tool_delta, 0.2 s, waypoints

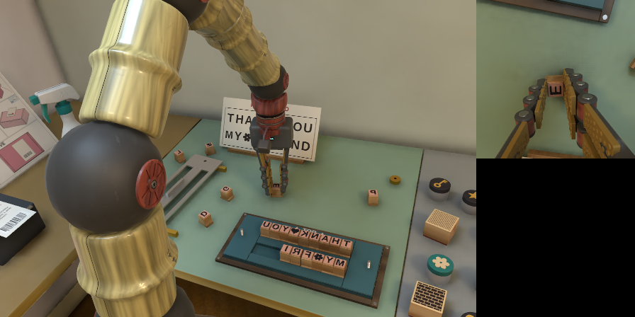R 21 638 783, 0 100 -1, -98 0 21, 21. Base. Camera 675, -7 57 82, 99 11 0

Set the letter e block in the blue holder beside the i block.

R500500489500500502497 B500500500
